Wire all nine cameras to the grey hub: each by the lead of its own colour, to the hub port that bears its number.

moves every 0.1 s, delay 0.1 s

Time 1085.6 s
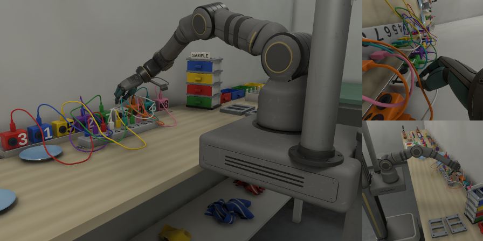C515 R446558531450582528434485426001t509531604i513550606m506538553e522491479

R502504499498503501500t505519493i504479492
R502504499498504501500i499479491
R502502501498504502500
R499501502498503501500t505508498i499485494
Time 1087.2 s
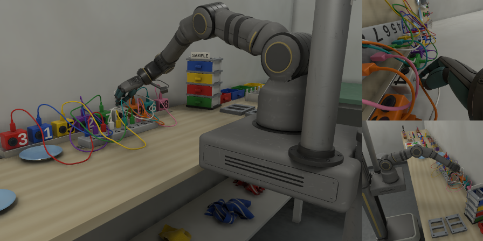C515 R446560532450582527431481430000t512536603i514549606m506538553e522490479

R501503500
hold
hold
hold
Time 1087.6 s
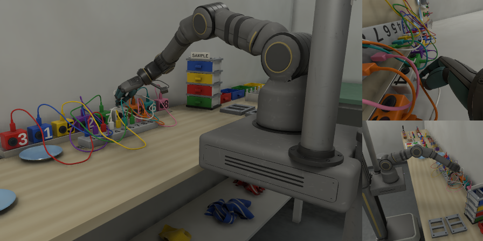C515 R446560531450582527431481430000t511537602i514549606m506538553e522491479

hold
hold
hold
R501501501
R501499501
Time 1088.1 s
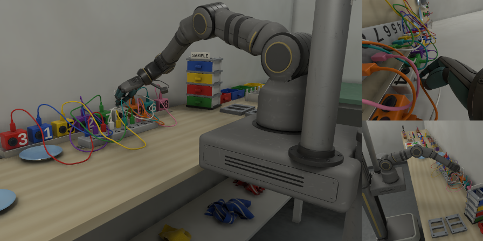C515 R447560531450582527431481430000t511537602i514549606m506538553e523490479

R502496500
R502491499500500500500
R504482497t503511496i503480492
R506473495t502506498i502486495
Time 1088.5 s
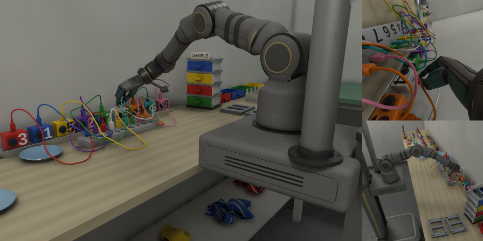C515 R447559531450582527431481430000t512537603i514549606m506538553e523490479

R509466493t501504499i502488496
R512463491
R514462489
R515463488
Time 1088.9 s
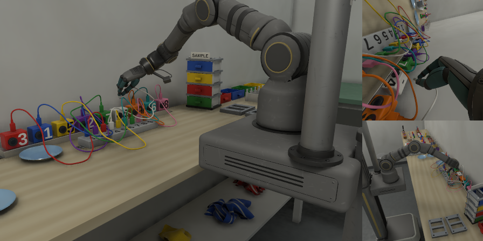C515 R450549529450582528431481430000t512535604i514548606m506538553e524482476

R515467488
R513473489
R510480492
R507486494
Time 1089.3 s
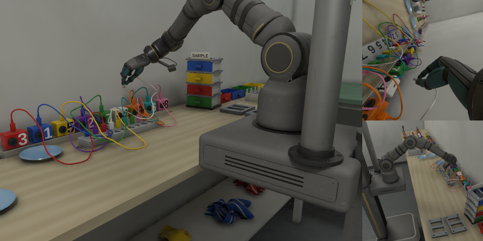C515 R454539526450582528431481430000t512534604i513548606m506538553e528472471

hold
hold
hold
R501499500
hold
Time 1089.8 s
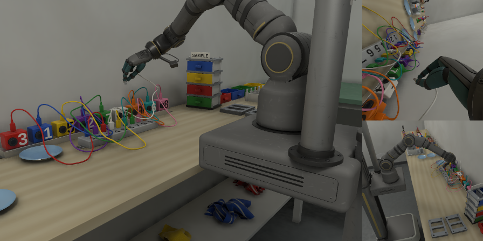C515 R455536524450582527431481430000t512534604i513548606m506538553e529469469

hold
R504500497498501500500
R508500493496503499500
R516499487490508498500
R523499482485512497500
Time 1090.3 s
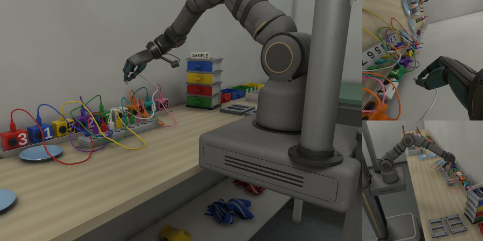C515 R457536523451583526430480432000t512534604i513548606m506538553e529469469

R528499478479517496500
R531501476475521496500t501509497i502487495
R531503475472523495500t501511496i502485494
R531506474470524495500t502512495i503483493
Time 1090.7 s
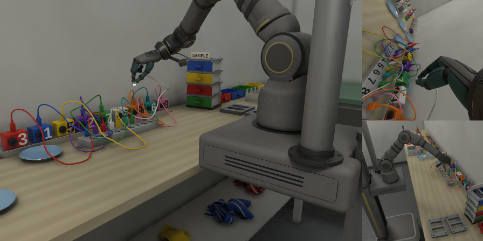C515 R465537516458589516418470451000t512534604i513548606m506538553e533463464

R530510474470524495500t502514494i504482492
R528515474470524495500t502516493i504480491
R526520475470524495500i504479490
R523524476470524495500
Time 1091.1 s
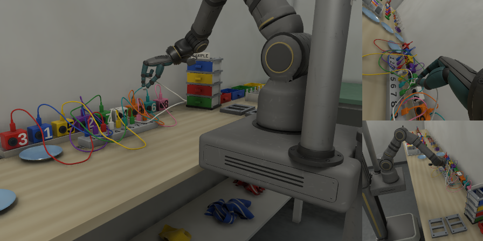C515 R475540508464593497408464484000t513536603i513548606m506538553e538457460

R521528477470524495500
R519531478470524495500t500510497i502484494
R517533478470524494500t500505498i501489496
R516534479470523494500
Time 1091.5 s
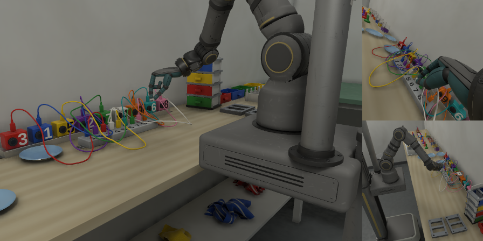C515 R481549500466591476407470519000t513535604i513548606m506538553e539456459

R515535479470523495500
R514537479471523495500
R511538480473522496500
R508539480477519496500
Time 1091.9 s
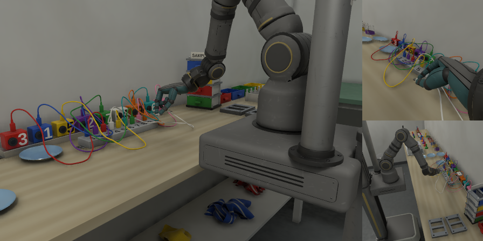C515 R486559493462582457414486549000t512534604i513548606m506538553e538459462

R504538482483514497500
R501535485489509498500
R498530489
R497523492
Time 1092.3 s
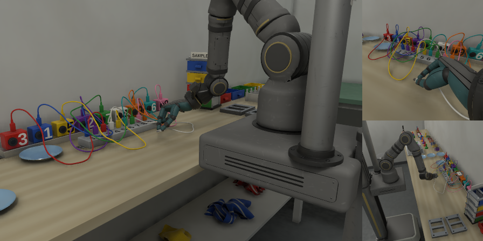C515 R487570487458575449422499563000t512534604i513548606m506538553e534464467

R497516495
R498511497
hold
R499503499
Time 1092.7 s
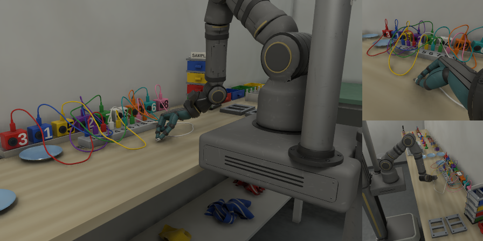C515 R486576485457574448423500564000t512534604i513548606m506538553e531469470

hold
hold
hold
Rt500504499i501495498
Rt501500500i500501500
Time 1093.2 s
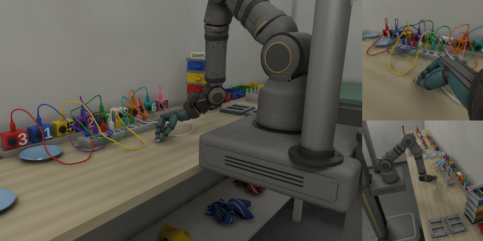C515 R486576485457574448423500564000t513534604i513548606m506538553e531469470

Rt500499500
Rt500498500i500502500
Rt500497500i500502500
Rt500497500i499503500
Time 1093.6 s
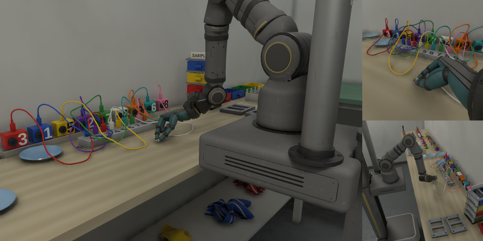C515 R486576485457574448423500564000t513532604i514549606m506538553e531469470

Rt500492500i499508499m500499503
Ri499506500m500498504
Rt500494501m500499506
Ri500501500
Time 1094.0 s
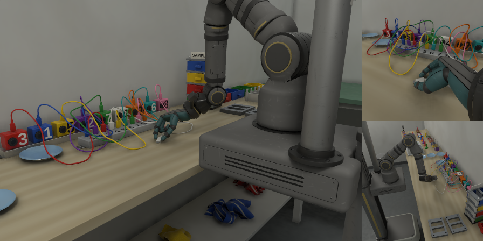C515 R486576485457574448423500564008t513525604i513556605m506536556e531469470

hold
Rt500499500m500500502
R502499501498500501500
R504498503495500504500m500500502
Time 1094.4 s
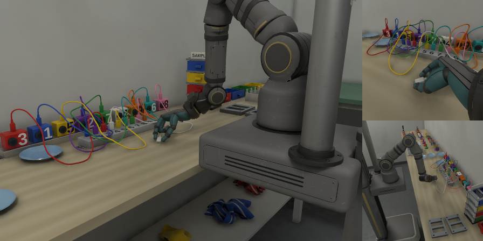C515 R486576485457574448423500564011t512523605i513556605m506536560e531469470

R508496505490500508500e503511512
R511494507485500513500m499500502
R513493507482500514500
R512493507483500514500
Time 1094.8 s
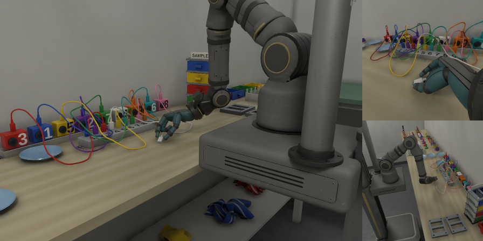C515 R488575486451564441423500564011t512523605i513556605m505536562e531472473

R509495505487500510500
R506497503
hold
hold
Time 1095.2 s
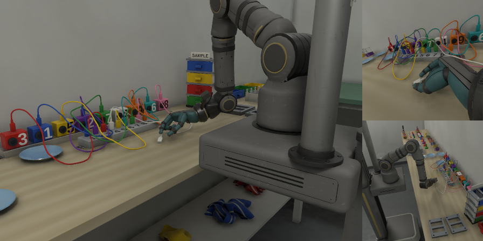C515 R490573487445551433423500564011t512523605i513556605m505536562e534477479

hold
hold
R497499501502495499500
R494499502504489498500
R489498503507481496500
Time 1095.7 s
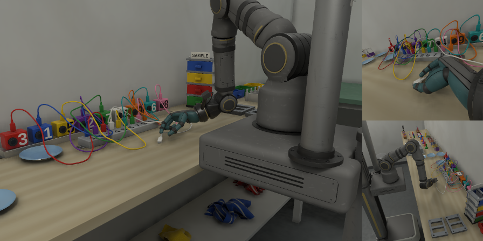C515 R490573487447551432422500562011t512523605i513556605m505536562e534477480

R486499503509473495500
R485502502510467495500
R487506501510464496500
R491510501509468497500
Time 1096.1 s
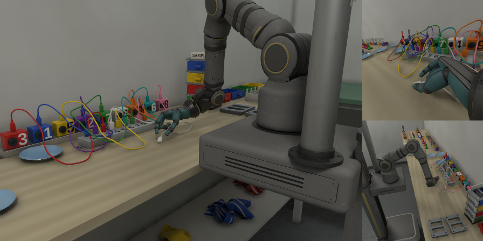C515 R487573488469559425407500538011t512523605i513556605m505536562e531478478

R495512500507475498500
R497512499504484499500
R499510499
hold
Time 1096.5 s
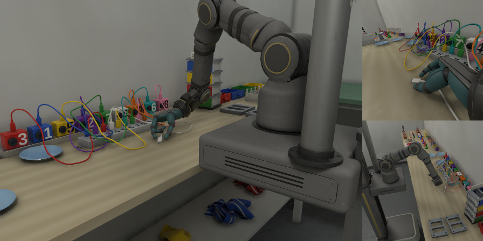C515 R486577488491565424401500512011t512523605i513556605m505536562e526484478

R500503500
hold
hold
Rt500503500i500497500
R500500499t499505500i500495500
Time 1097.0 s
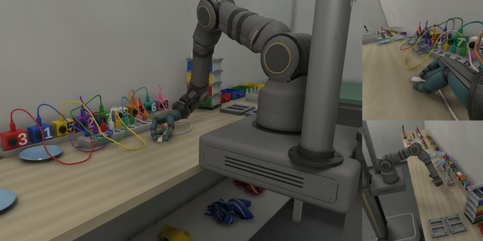C515 R486578488492565424401500510011t513523604i513556605m505536562e526485479

Ri500495500
Rt499505500i500494500
R500498500t499505500i500494500
R500494500501500500500t499505500i501494500
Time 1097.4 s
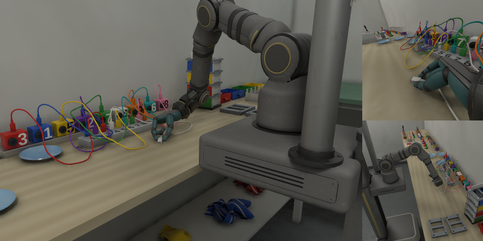C515 R486578487492565424401500511004t513527605i513551606m505536562e526485479

R499483500503498501500t500504498i501496498
R499469501507496503500t501511497i502489497m500500498
R498454504514492506500t500509498i501491498m501500497
R497442506520488509500i501491498
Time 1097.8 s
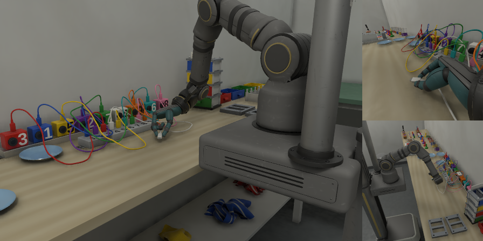C515 R485572488493568427400498508002t513528605i513549606m505536561e526482477

R495435510526485511500t501510498i502490497m500500497
R492433512530483512500t501511497i502489496m500500497
R489436517532482513500t502512496i502488496
R484440522533481513500t501511496i501489496m500500497
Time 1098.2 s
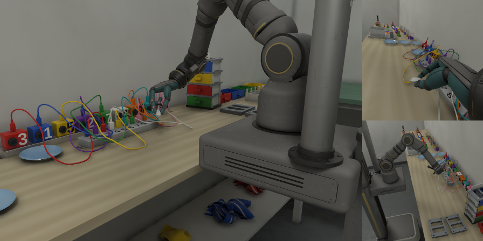C515 R484554491494585447401487491002t512528605i514549606m505536558e530468468

R478449528533481513500t501508498i501492498
R472458534533481513500t501508498m500501498
R466470539533481513500m500501500
R461480543533481513500t501509497i501491496
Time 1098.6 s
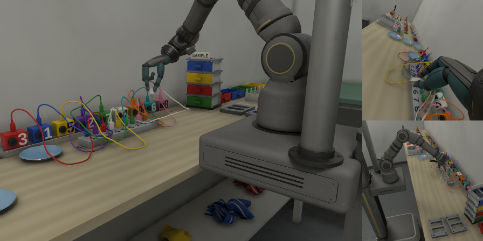C515 R477539501488597478408481465002t512528605i514549607m505537555e534461461

R458491544533482514500t501511497i501490496
R458502544533482514500t501512496i502489496m500500499
R459514541533482514500t501513496i502488496m500500498
R461525539532482513500t501514496i502487496
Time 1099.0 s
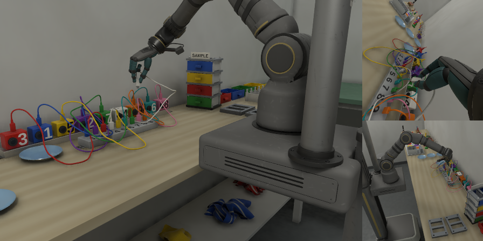C515 R464536515476597508420485442002t512528605i514549606m505537555e530465464

R464535534529484512500i502486495m500500498
R468541529525486510500
R474541523519490508500
R480537518513493506500
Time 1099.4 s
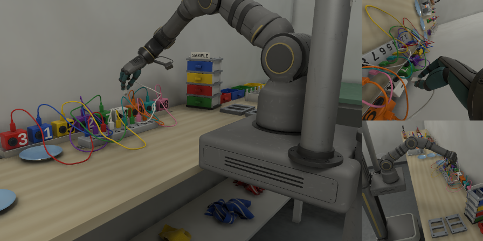C515 R452546526461587531433496426002t512528605i514549606m506537553e525475471

R486528513
R491519508t501513496i501488496
R495510504t501509497i501492497
Rt501508498i501493498m500500501
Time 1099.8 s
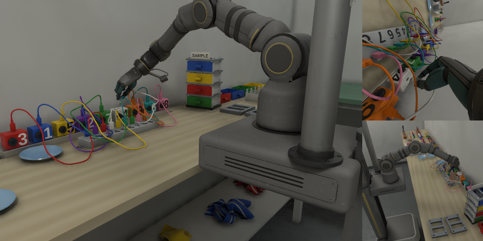C515 R447554530456582536437500423002t512528605i513549606m506537553e522483475

Rm500500502
hold
Rm500500502
hold
R500500500i502491497
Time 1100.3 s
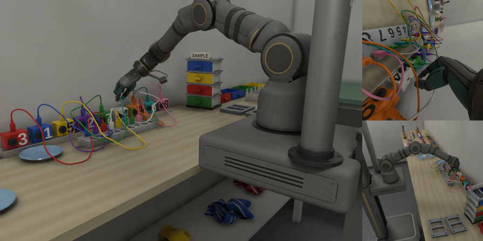C515 R447555531456582536437500423003t512528605i513550606m506537555e522485475

R499501501498502501500i502490497
R497502502495503501500t500509497
R497502502494504502500i501491497
R497502502494503502500
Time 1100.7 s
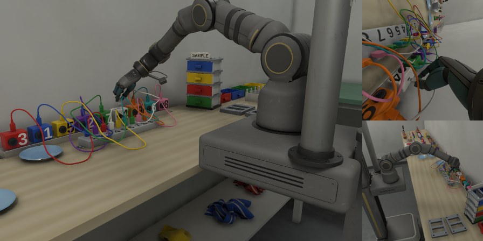C515 R446555531456583535435497424002t512528605i514549606m506537556e522485476

R498503501
R499503501
R500503500
R500503500
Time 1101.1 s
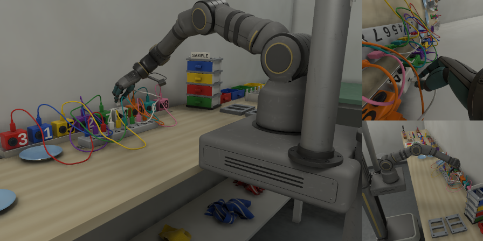C515 R446556531455583532434493425002t512528605i513549606m506537556e522488477

R501504500
R500504501500501500500
R501504501
R501504502499502501500
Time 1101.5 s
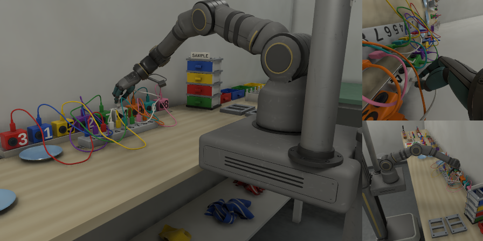C515 R446557531455583532433493426002t511528605i513549606m506537556e522488477

R501503502498502501500t502510497i501490497m500500499
R501503502498502501500t503511497i502488496
R500503499498502501500t502513496i502487495m500500498
R500503497t503514496i503485495
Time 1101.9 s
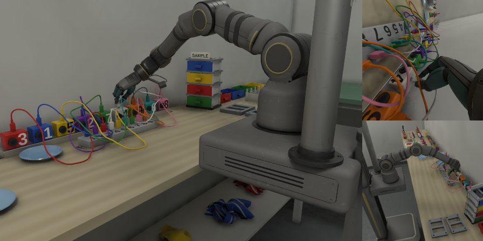C515 R446558531455583532432491427002t511529605i513549606m506537555e522488477

R500503497498501501500t503515495i503484494m500500498
hold
R500503501499501501500t503515495
R500503504499501501500
